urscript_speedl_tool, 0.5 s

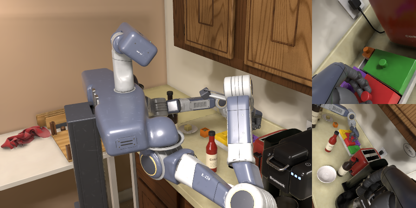R 237 555 1010, 0 100 0, 45 0 89, 22, tips 15 29 124, 24 65 125, 6 66 125, -10 40 66, -21 39 59. L 383 891 1606, 1 100 0, -100 1 -4, 10, tips 15 -34 124, 24 -59 125, 6 -60 124, -10 -43 56, -22 -42 51. Base. Camera 971, -2 39 92, 100 5 0

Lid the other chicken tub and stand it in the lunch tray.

speedl(in_tool([0.000, 0.000, 0.000, 0.00, 0.00, 0.00]), a=5) # right
rq_move(197) # right
set_thumb([0.000, 0.000, 0.000]) # right
set_index([0.000, 0.000, 0.000]) # right
set_middle([0.000, 0.000, 0.000]) # right
set_ring([0.000, 0.000, 0.000]) # right
set_little([0.000, 0.000, 0.000]) # right
speedl(in_tool([0.002, 0.005, 0.013, 0.00, 0.00, 0.00]), a=5) # left
rq_move(255) # left
set_thumb([0.000, 0.000, 0.000]) # left
set_index([0.000, 0.000, 0.000]) # left
set_middle([0.000, 0.000, 0.000]) # left
set_ring([0.000, 0.000, 0.000]) # left
set_little([0.000, 0.000, 0.000]) # left
set_base([0.000, 0.000, 0.000])
